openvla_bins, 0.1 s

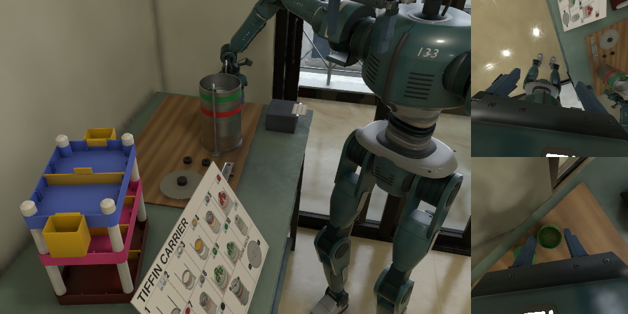R 1 -236 1785, 13 70 70, 75 40 -53, 55. L 238 -235 865, 1 80 60, -66 -44 61, 110. Base. Camera 916, -1 -80 -60

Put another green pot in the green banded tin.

128 128 128 128 128 128 129 128 128 128 128 128 128 255 128 128 128
